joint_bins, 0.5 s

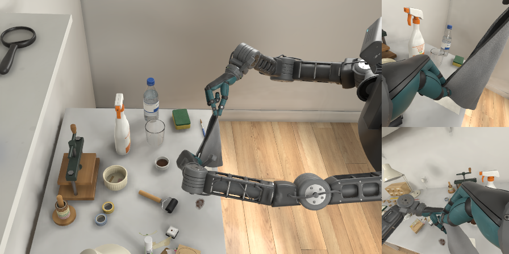R joints 67 28 -40 94 65 -69 66, 631 -26 1088, -1 76 -64, 100 1 0, 0, tips 15 40 125, 17 52 126, 6 45 63, -10 43 56. L joints 76 5 -41 23 96 -82 -22, 681 37 904, -50 -49 -71, -70 71 0, 0, tips 15 -39 125, 16 -52 126, 6 -45 63, -10 -43 55. Torso joints 374. Base. Camera 799 1005 2061, -6 -70 -71, -100 3 5

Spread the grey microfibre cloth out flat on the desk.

128 127 127 127 127 129 128 1 128 128 128 128 128 128 128 128 128 128 128 128 114 144 129 165 126 138 152 0 128 128 128 128 128 128 128 128 128 128 128 128 128 128 128 128
